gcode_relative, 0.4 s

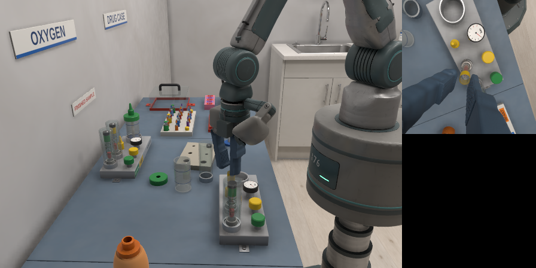R 483 107 157, -1 0 -100, -52 85 0, 21. Base. Camera 722 763 549, -22 -89 -40, -97 24 -2

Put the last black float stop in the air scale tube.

G91 G1 X-7.3 Y-42.2 Z16.8 A1.1 B0.9 C2.8 S20.9
